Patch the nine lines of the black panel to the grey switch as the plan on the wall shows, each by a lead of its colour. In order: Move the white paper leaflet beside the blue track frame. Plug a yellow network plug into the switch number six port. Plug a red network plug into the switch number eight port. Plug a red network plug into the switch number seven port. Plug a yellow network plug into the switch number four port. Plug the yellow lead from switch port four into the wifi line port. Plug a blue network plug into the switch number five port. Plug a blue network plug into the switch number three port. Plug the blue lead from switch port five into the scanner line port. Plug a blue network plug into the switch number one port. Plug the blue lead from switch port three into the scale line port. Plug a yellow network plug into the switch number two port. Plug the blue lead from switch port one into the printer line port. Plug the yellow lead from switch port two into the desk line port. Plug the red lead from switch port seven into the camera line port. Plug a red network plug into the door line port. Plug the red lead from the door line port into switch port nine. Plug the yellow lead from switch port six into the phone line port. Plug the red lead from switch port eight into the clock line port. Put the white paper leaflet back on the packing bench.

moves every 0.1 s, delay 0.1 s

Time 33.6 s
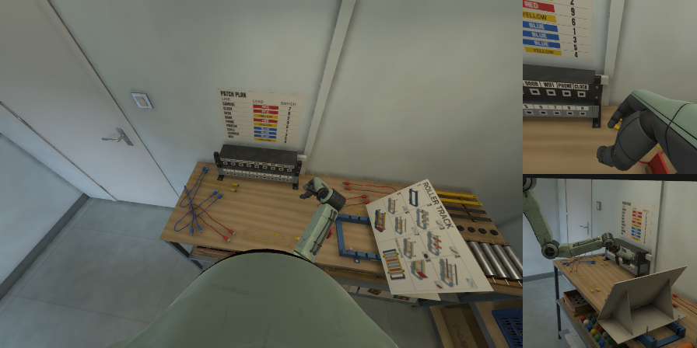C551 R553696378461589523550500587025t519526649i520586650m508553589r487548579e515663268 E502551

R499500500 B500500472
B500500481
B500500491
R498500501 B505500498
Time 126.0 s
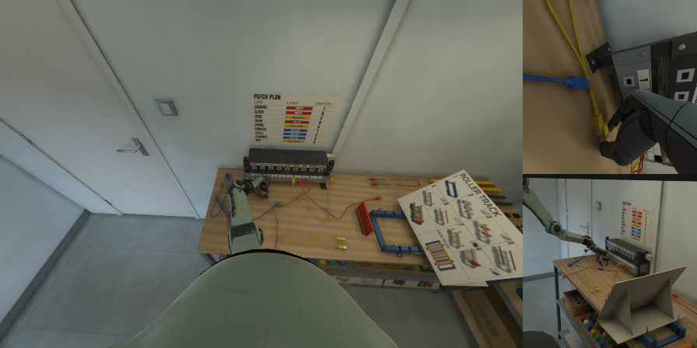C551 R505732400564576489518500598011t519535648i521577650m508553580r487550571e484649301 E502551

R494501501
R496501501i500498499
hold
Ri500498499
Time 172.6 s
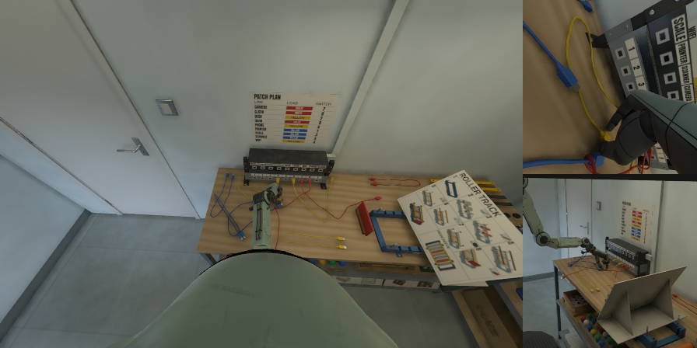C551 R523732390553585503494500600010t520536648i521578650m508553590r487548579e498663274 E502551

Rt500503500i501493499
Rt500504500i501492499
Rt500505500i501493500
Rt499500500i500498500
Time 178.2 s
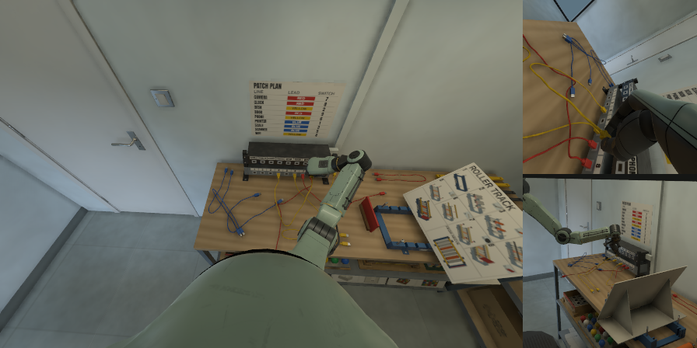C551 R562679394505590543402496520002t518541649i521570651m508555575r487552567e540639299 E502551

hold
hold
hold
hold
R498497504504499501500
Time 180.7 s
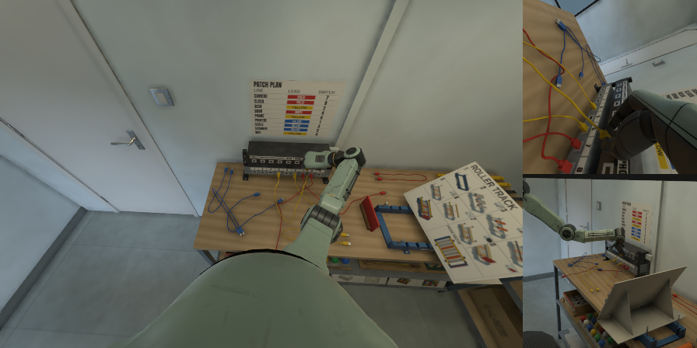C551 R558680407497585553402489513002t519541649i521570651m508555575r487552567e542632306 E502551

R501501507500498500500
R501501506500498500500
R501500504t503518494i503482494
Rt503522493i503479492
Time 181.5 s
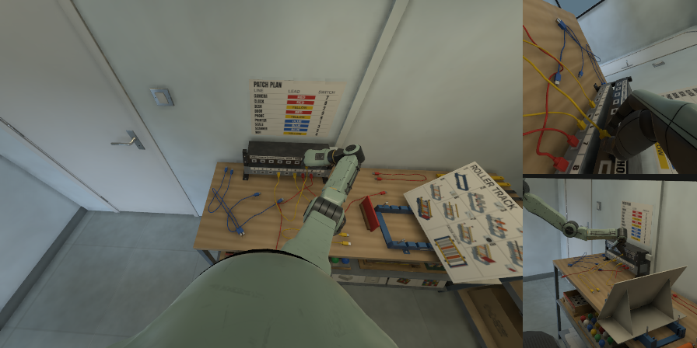C551 R559680410496585553401489511002t519542649i521570651m508555576r487552567e544627310 E502551

R501500502501499500500t505537483i507463482
R501500504501497500500t505538483i506462481
R501500506500496500500t506541480i507459478
R502501508500496499500t507543478i508457476
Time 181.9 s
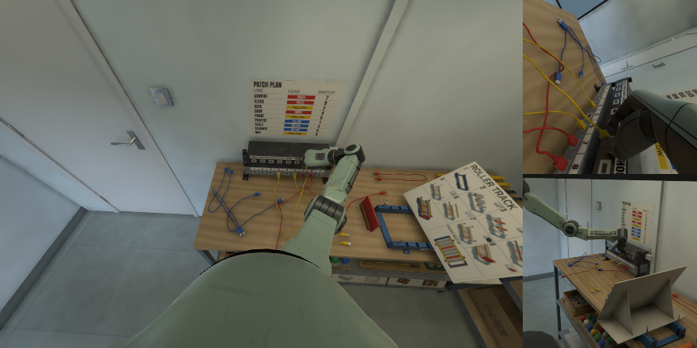C551 R559680411495584554401488508001t519543648i522570651m508555576r487552567e545625312 E502551

R502501509501497499500
R502501509501497500500t506542479
R502501509
R502500507501499499500
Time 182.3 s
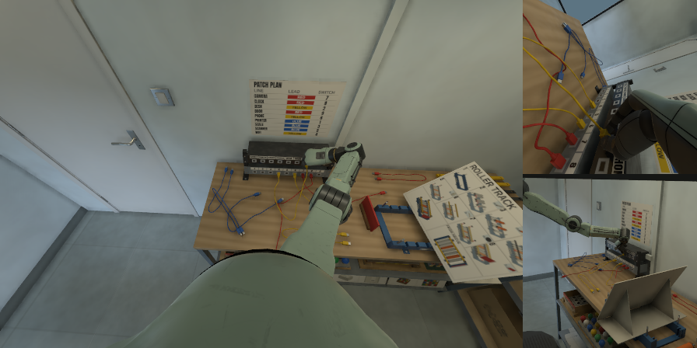C551 R559680413492584553401488503000t520544648i522571651m508555576r487552567e548616317 E502551

hold
R501501507
hold
hold
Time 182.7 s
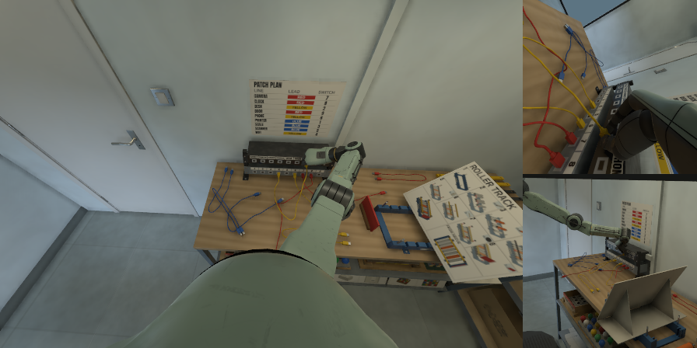C551 R559680413491584554401489501000t521544648i522572651m508555576r487552567e548614318 E502551

R501501503t502531487i506465484
R500500500t501511496i502487496
R500500500500500500500t501500500i500501500
Rt501500500
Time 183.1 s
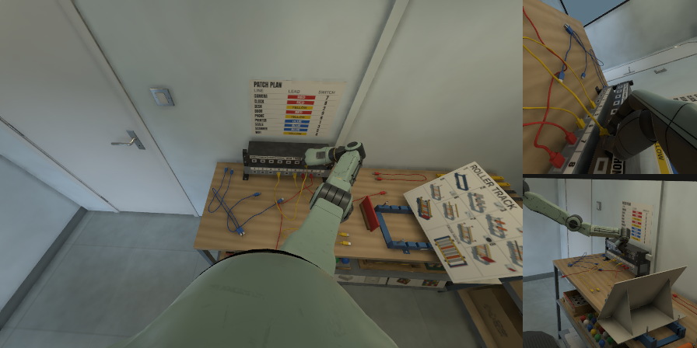C551 R559680412492584554401489502001t521544648i522572651m508555576r487552567e547617316 E502551

Rt500499500
R500500500t499500500
R500494498500501500500t500499499i500501499
R500487495t499495500i499505499m500500502r500499502
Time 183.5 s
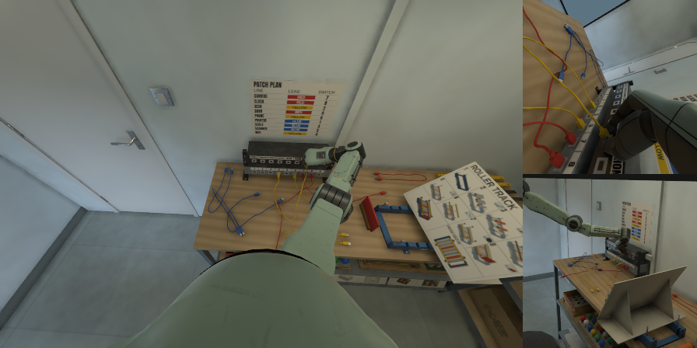C551 R559680412491584554401489501004t522542648i522574651m508555576r487552567e547617316 E502551

R498486492500502499500t499492500i499506499m500499504r500497507
R495488491499504498500t498494501i499504500m500498509r500497508
R490491491499506498500i499500500m500499505r500498508
R486494490499508497500t499496500i499502500m500498505r500499505
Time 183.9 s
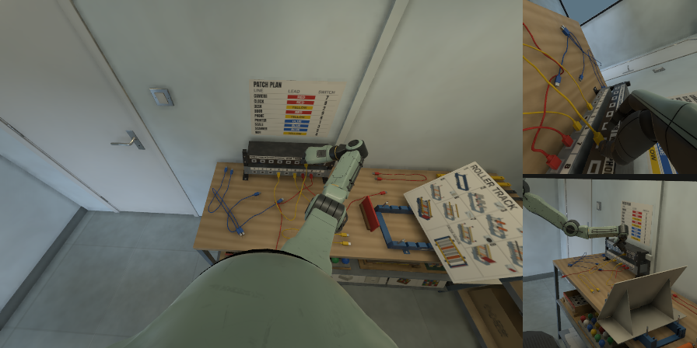C551 R558675409495584553401491505013t520535648i521580650m508553581r487549574e544626311 E502551

R483498490499509497500m500499505r500500503
R480499489499510497500r500500502
R479500486500511497500
R477501484501512497500m499501502
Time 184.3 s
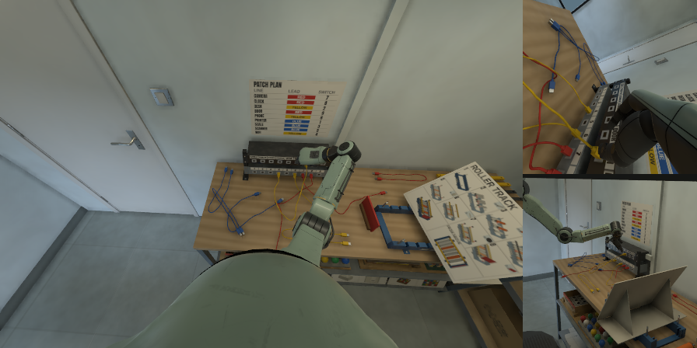C551 R552673405506585552402496519016t519531648i520582650m508551587r487548579e535640302 E502551

R474506482501514497500
R472512479501516497500
R472516478501517497500
R473517478502517496500
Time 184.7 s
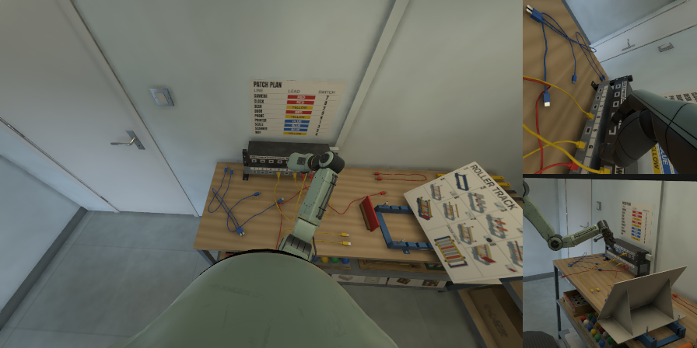C551 R541675397522584550408500540017t519531648i520582650m508552589r487548579e521654288 E502551

R475518478503517496500
R476519478504517496500
R475521477504517496500
R474523475504517496500
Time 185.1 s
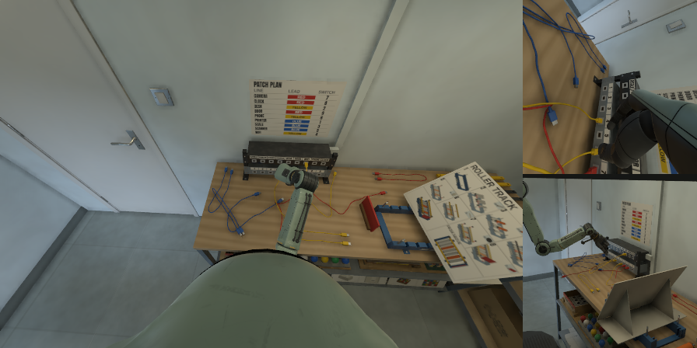C551 R531683387539580545422503563017t519531648i520582650m508552589r487548579e507664270 E502551

R476522474504516496500
R477520474504516496500
R481521478504514497500
R486525483505511497500
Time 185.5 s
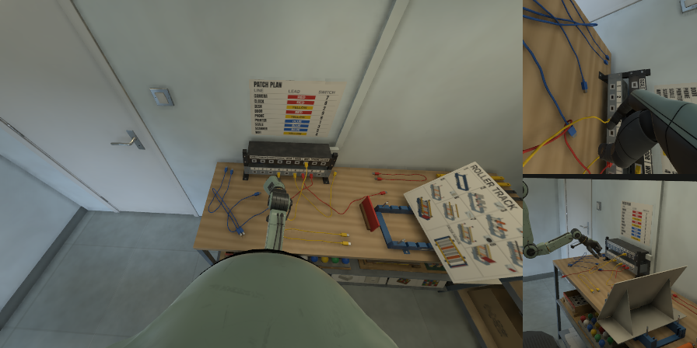C551 R521692375554575537441503581017t519531648i520582650m508552589r487548579e499667250 E502551

R492525489504507498500
R496522494
R499514498
hold
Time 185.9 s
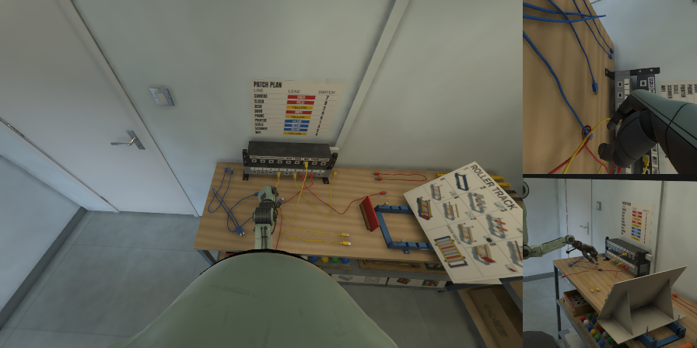C551 R517702370561572534451500587017t519531648i520582650m508552589r487548579e497668240 E502551

R500501500
hold
Ri500498499
R504504506500499500500t500504500i501494499
R509511515500497500500i501494500
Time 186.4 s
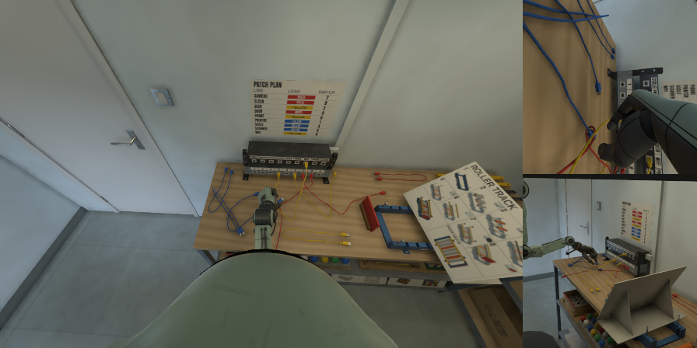C551 R517704370560572534451500587017t519531648i520582650m508552589r487548579e497668240 E502551

R512517519500494500500t500504500i500496500
R512521519500492500500i500499500
R509520514500493500500t501512497i501489497m500500498r500500498
R505516507501496500500t500501500i500499500m500500501r500500501
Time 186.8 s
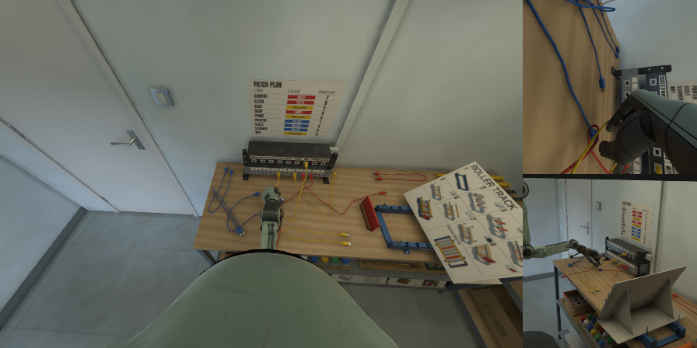C551 R521711377558572539444500583010t520535648i521576650m508552589r487548579e498668246 E502551

R501513503501498500500t500503499i500497499m500500501r500501500
R500513501t499495502i499505502r500500501
R500509500
Rt500497501i499503501
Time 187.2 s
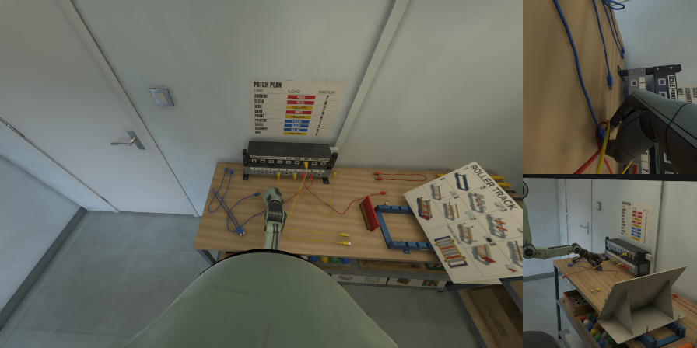C551 R522717379556571542441500580005t519539648i521573649m508552590r487549579e498668249 E502551

hold
hold
R500501500
R500501500
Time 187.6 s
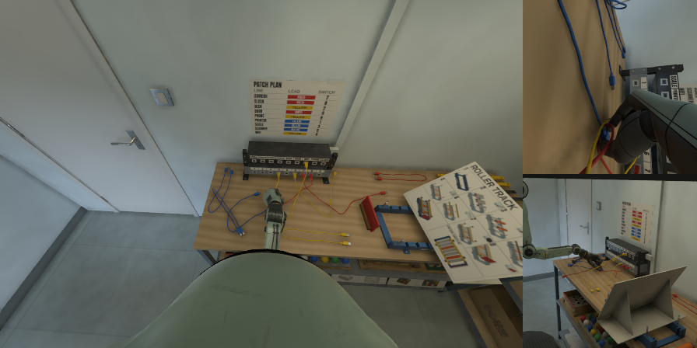C551 R522718379556572542441500580008t519537649i521576650m508552590r487548580e498668248 E502551

Ri500499500
Rt501499500
hold
hold
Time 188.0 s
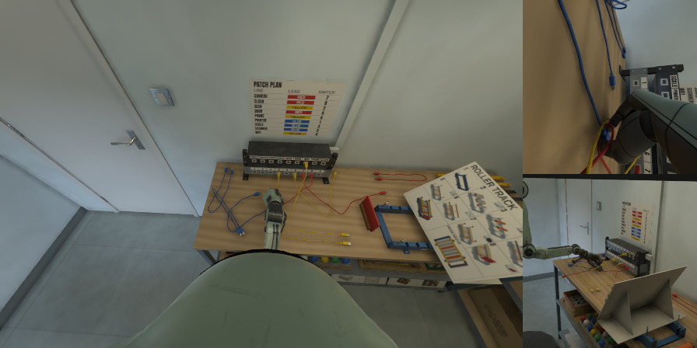C551 R522718379556572542441500580008t519537649i521576651m508552590r487548580e498668248 E502551

R500501500499502500500i500500499
R500502500500504500500
R499502500500504500500t502498501
R499502499500503500500
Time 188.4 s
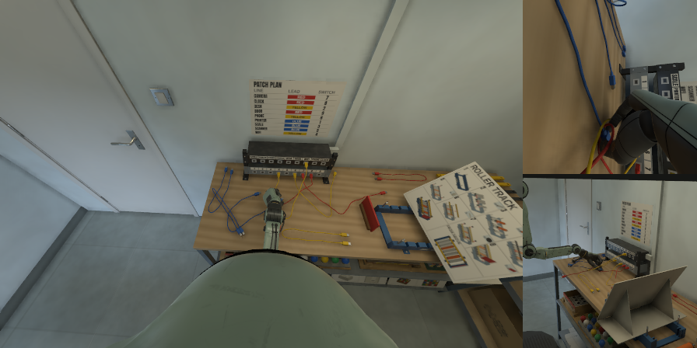C551 R522718379557572540443500582008t519537648i521575650m508552590r487548580e498668249 E502551

Ri500501501
hold
hold
Rt502504500i500498500
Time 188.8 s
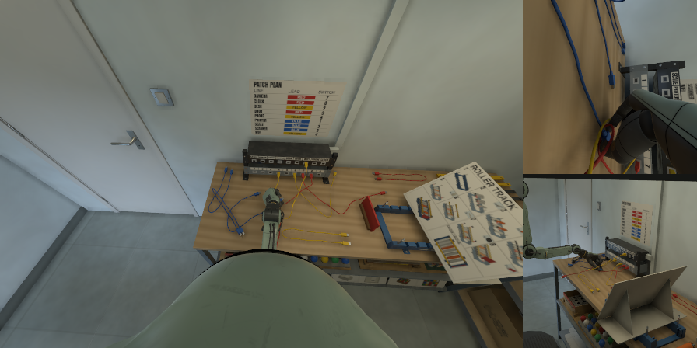C551 R522718379558571539445500584009t518536649i521575650m508552590r487548580e498668249 E502551

Rt501506500i500495500
Rt501506500i501495500
Rt501507500i501493500
Rt501504499i501492499
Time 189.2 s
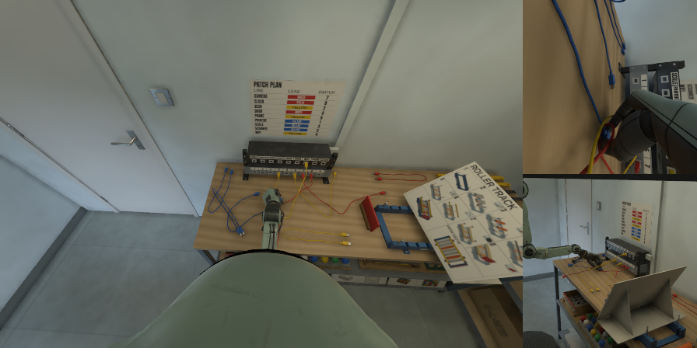C551 R522718379558571539445500584004t518540649i521574651m508552590r487548580e498668249 E502551

R501503500t502513496i502486496m500500498r500500499
Rt504526491i505474490m500500496r500500496
Rt505535486i507465484
Rm500500496r500500496
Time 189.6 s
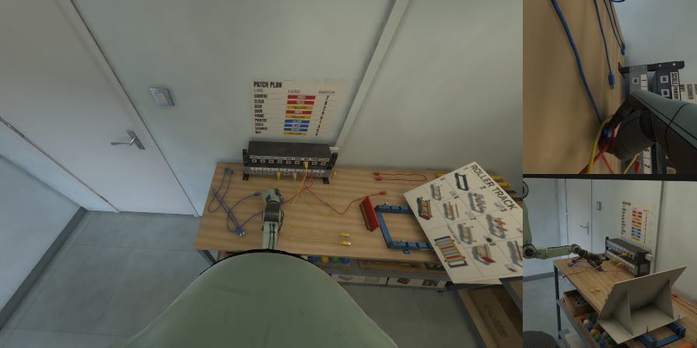C551 R522718380558571539445499584001t518542649i522571651m508553588r487548578e498668249 E502551

Rm500500496r500500497
R501499499m500500496r500500497
R501494499m500500496r500501497
R501483500t506530488i506468486m500500496r500501497
